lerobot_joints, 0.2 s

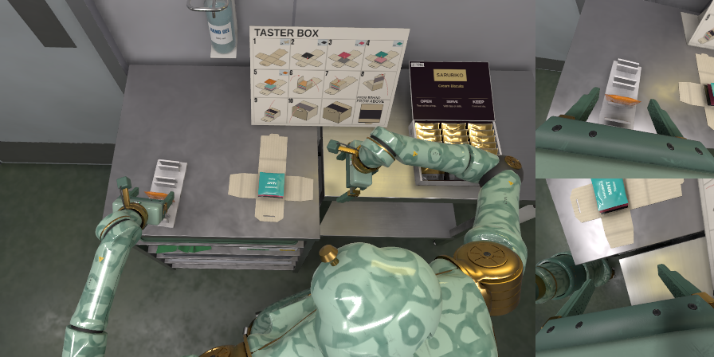R joints 55 50 -56 127 -146 109 145, 395 -171 961, 11 23 -97, 91 -41 0, 110. L joints 33 62 -34 111 77 -62 24, 529 310 957, 59 -30 -75, -47 -88 -1, 84. Torso joints 352. Base. Camera 117 144 1934, 33 -13 -93, -35 -94 0
{"right_j1.pos": 54.9, "right_j2.pos": 50.2, "right_j3.pos": -56.2, "right_j4.pos": 126.7, "right_j5.pos": -145.9, "right_j6.pos": 108.9, "right_j7.pos": 145.4, "right_grip.pos": 100, "left_j1.pos": 32.7, "left_j2.pos": 62.4, "left_j3.pos": -33.6, "left_j4.pos": 110.7, "left_j5.pos": 77.1, "left_j6.pos": -62.5, "left_j7.pos": 24.1, "left_grip.pos": 77, "t1.pos": 352.5, "forward.pos": 0.0, "left.pos": 0.0, "turn_left.pos": 0.0}

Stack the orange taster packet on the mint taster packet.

{"right_j1.pos": 54.9, "right_j2.pos": 50.2, "right_j3.pos": -56.2, "right_j4.pos": 126.7, "right_j5.pos": -145.9, "right_j6.pos": 108.9, "right_j7.pos": 145.4, "right_grip.pos": 100, "left_j1.pos": 30.4, "left_j2.pos": 60.9, "left_j3.pos": -34.2, "left_j4.pos": 108.3, "left_j5.pos": 74.3, "left_j6.pos": -59.2, "left_j7.pos": 21.6, "left_grip.pos": 77, "t1.pos": 352.5, "forward.pos": 0.0, "left.pos": 0.1, "turn_left.pos": 0.0}
